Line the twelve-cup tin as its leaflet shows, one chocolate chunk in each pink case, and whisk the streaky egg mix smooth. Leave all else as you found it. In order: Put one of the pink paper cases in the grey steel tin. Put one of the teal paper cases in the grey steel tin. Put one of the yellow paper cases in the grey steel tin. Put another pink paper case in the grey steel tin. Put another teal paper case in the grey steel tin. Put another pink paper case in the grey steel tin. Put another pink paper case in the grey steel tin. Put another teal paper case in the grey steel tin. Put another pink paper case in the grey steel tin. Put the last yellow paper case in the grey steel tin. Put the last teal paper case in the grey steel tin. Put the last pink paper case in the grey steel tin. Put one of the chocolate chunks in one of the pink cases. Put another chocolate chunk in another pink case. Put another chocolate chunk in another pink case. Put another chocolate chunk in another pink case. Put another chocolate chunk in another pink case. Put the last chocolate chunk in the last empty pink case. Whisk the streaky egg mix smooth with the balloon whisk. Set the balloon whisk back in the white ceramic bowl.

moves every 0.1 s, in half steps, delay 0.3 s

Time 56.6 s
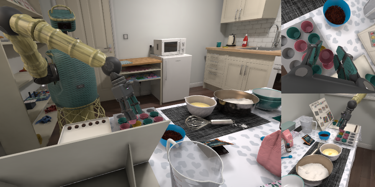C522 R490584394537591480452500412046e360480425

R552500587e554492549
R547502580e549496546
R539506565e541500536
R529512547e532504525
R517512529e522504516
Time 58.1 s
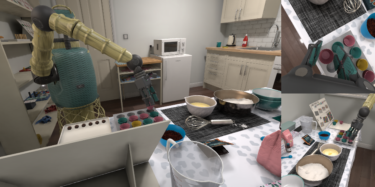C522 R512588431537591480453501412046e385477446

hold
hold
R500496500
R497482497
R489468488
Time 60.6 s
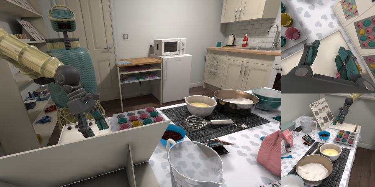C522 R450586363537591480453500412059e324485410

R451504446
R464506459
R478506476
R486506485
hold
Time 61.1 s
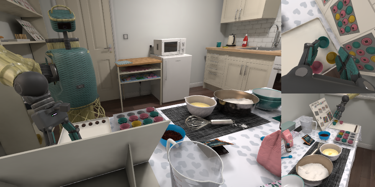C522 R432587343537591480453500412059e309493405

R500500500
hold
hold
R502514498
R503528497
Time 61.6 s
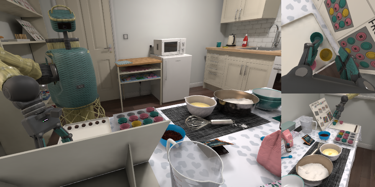C522 R428588339537591480453500412059e307494404

R504534499e506516490
R502528500
R500516500
hold
hold
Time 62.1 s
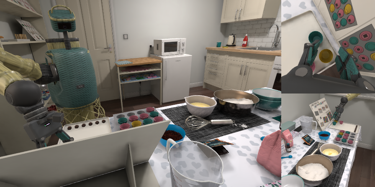C522 R429593339537591480453500412059e308496402

R500498500500500500485
hold
hold
hold
R500496502
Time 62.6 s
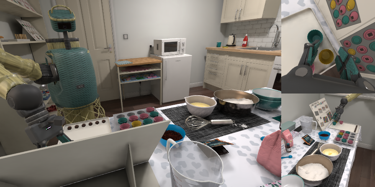C522 R429595339537591480453500412055e309497402

R503480503
R506462509
R518450525
R534450543e514470517
R551466564e531466520
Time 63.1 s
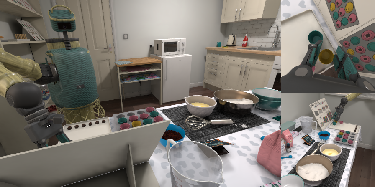C522 R429592339537591480453500412046e308497402

R563486580e548464524
R569498587e557464526
R569498587e560466528
R567498585e562468529
R567500587e562470531
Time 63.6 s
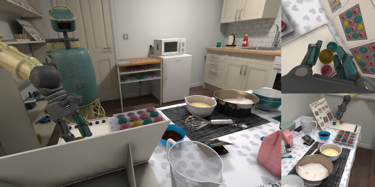C522 R442584355537591480453500412046e315488408

R567500587e565472532
R567500587e568474536
R567498587500500500500e568476538
R567500585e569480540
R568500585e569482542
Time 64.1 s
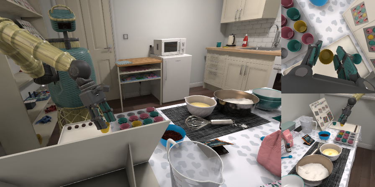C522 R461584379537591480453500412046e333479416

R569500587e569484544
R569498587e570486546
R567500585e568488546
R564500584e565492545
R560502577e561496544
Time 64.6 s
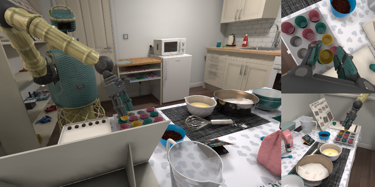C522 R480584403537591480453500412046e352473428

R549508561e551500536
R535512545e539504526
R523510530e526504517
R512508518e516504509
R506504507e507502503
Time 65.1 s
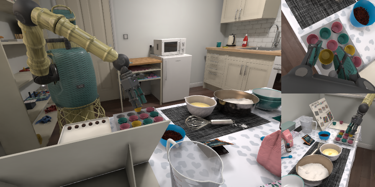C522 R495585424537591480453500412046e370471441

Re502502500
hold
hold
R500518502
R502536502
R504540501e521514501
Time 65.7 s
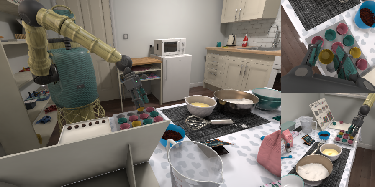C522 R498587427537591480453500412046e374471443

R500534500498500500510e516512500
R498520500e510506500
Re502502502
R500500500
R500496498
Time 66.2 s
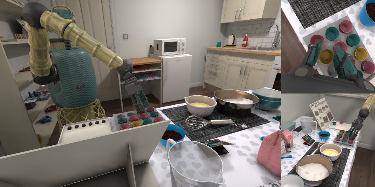C522 R498594427537591480453500412050e377474443

R497482495
R491470488
R476464466
R462470443502500500503
R450482425e439504450
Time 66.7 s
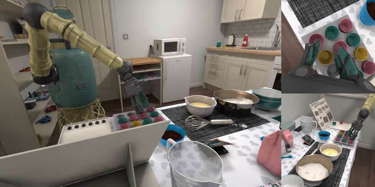C522 R498594427537591480453500412056e377474443

R444494414e439510446
R443498412e439514446
R443498412e437516449
R443498412e438518453
R443498412e438520454
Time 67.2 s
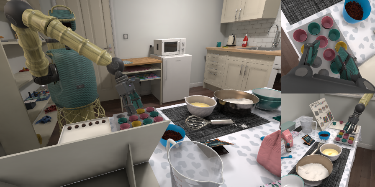C522 R487587410537591480453500412059e363473433

R443498412e439524456
R443498412e440526460
R443498412e442526462
R443496412e443526464
R445496412e445530465
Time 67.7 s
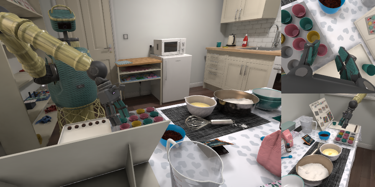C522 R471587385537591480453500412059e345479419

R446498414e448532469
R446500418e453530472
R452500425e458528477
R462504439
R471506455
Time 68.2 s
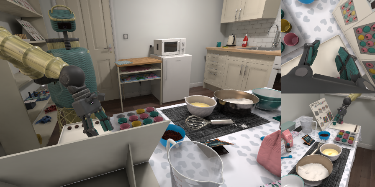C522 R455587360537591480453500412059e329488409

R482504473
R490506484
R496504493
hold
hold
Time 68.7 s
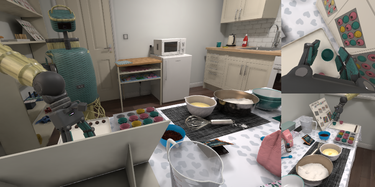C522 R445588345537591480453500412059e321494404

hold
hold
R500500500
R502506500
R506520499
R506532499
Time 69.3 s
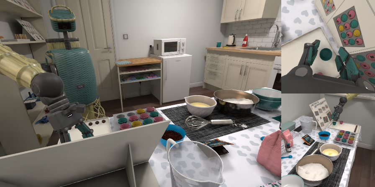C522 R445588344537591480452500412059e321494404

R504532499
R500520500
hold
R500502502
R500500502500500500485
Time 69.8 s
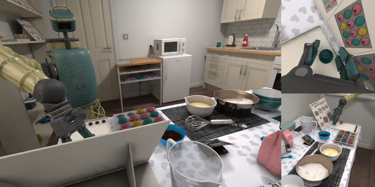C522 R446594344537591480452500412059e324496403

R500500500
hold
hold
R500496502
R503480503e492498500
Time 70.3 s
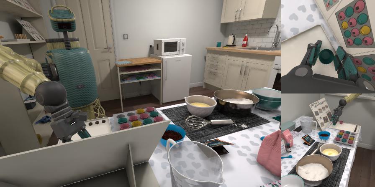C522 R446595344537591480453500412047e324496403

R504462509
R512452528
R526450550
R537466574
R546486592e532458532
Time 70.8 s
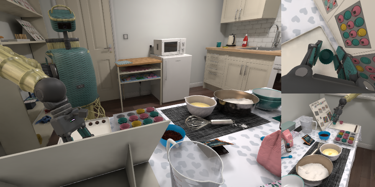C522 R446591345537591480452500412046e323495403

R547496600e538462532
R547498600e545462537
R547500598e550462540
R549500598e551464542
R549500598e552468541
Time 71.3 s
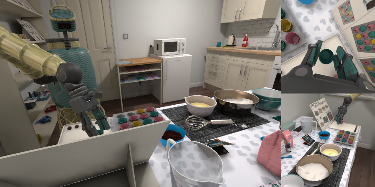C522 R456584365537591480452500412046e329484412

R547500600e553468545
R549498600e556470549
R549498598e557472551
R546502596e556476549
R543504589500500500500e554480547
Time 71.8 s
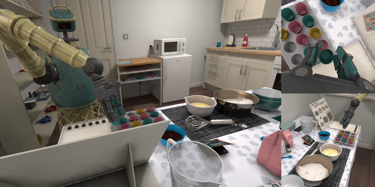C522 R470584393537591480453500412046e344474424

R534506570e544486539
R524510552e533494529
R516512533e522498517
R511510520
hold
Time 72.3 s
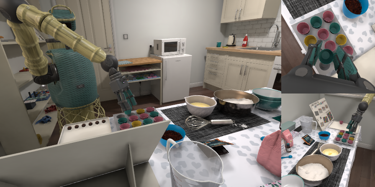C522 R482585417537591480452500412046e359467438

R500502502
hold
hold
R500516502
R500534502
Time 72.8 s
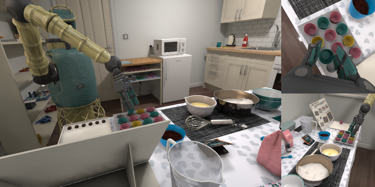C522 R484587423537591480453500412046e363467441

R500540502
R500534500500500500510
R498518500
R500506500
hold
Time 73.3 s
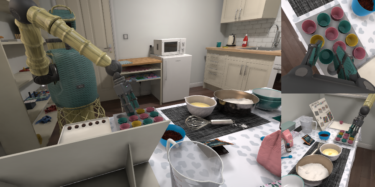C522 R484593423537591480453500412046e366468441

R500496500
R495482495
R487466489e468492487
R470464468e449494473
R451472446500500500503e434498464
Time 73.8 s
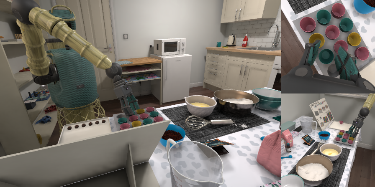C522 R484595423537591480453500412056e368469442

R435484429e424502456
R429492424e424508454
R427498420e422512454
R426500418e420516455
R427498420e420518457
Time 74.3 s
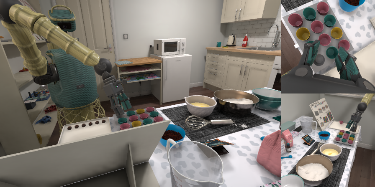C522 R472587409537591480453500412059e353468434

R427498420
R428498420
R428498420500500500500e420528465
R428498420e420534465
R428498420e424532470
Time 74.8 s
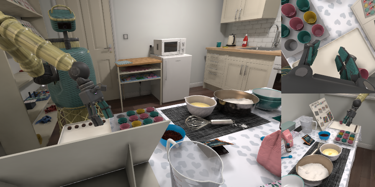C522 R451587386537591480453500412059e331472422

R431498423e431530475
R437498430e437530477
R448502442e451526484
R462506457
R478508474
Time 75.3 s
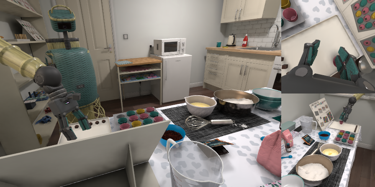C522 R432587364537591480453500412059e309481413

R486506485
hold
hold
hold
hold
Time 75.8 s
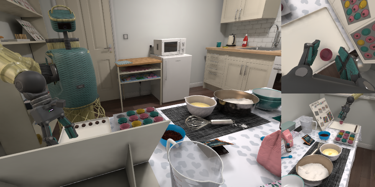C522 R423588355537591480453500412059e301486410

hold
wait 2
R504512499
R505528497
R505534497
R502528500
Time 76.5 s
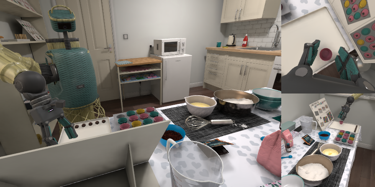C522 R423588355537591480452500412059e301486410

R500514502
hold
hold
R500498500500500500485
hold
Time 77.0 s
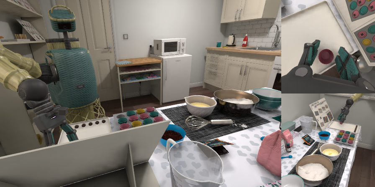C522 R424595355537591480452500412059e304488408

R500500502
hold
R500498502
R500484502
R505466505
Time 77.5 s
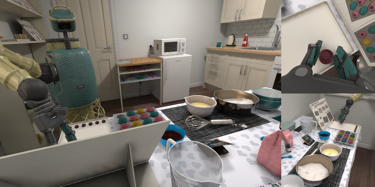C522 R424595355537591480452500412046e304488408

R515452521e496484511
R527450537
R541464556
R554482574
R560494583e557464526
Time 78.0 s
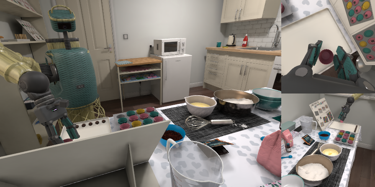C522 R426587358537591480452500412046e303485410

R560498583e559470526
R559500581e562470529
R562500582e565470532
R560498585e568470536
R560498583e566472538
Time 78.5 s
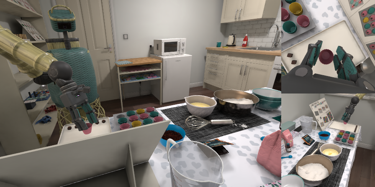C522 R441584378537591480452500412046e316475417

R559500581e566476538
R559500581e567478540
R556502575e565480541
R550504569e560486538
R539506555e548492530
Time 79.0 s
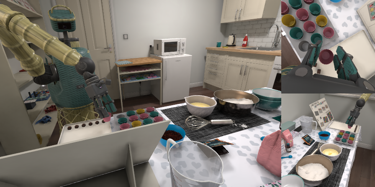C522 R458584402537591480453500412046e335467428

R530508540e536496523
R518510525e525500513
R509510514500500500500e515502505
R503504505e506502501
hold
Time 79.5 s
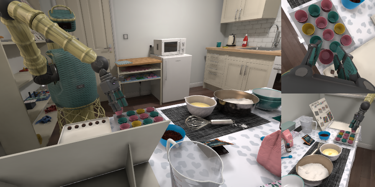C522 R470586417537591480453500412046e350463438

R500500500
hold
hold
hold
R500516502
R500534502
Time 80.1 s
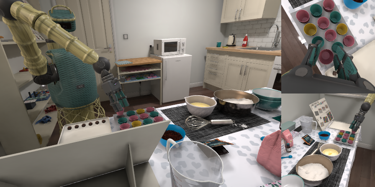C522 R470587418537591480453500412046e352463439

R502540502
R500532500500500500510
R498518500
hold
hold
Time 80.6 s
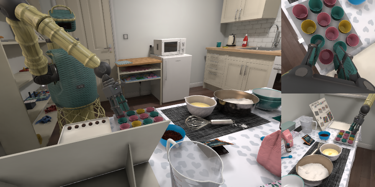C522 R471593419537591480453500412046e356464439

R500496500
R496484499
R487472499500498500500
R466468493500496500500e447490483
R442472487500494500472e425490476
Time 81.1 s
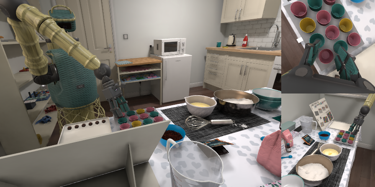C522 R470594418537591480453500412056e357465440

R422482481500492500500e412492473
R409494480500490500500
R412504481500492500500
R425512484502494502500
R444518486500494502500e448510479
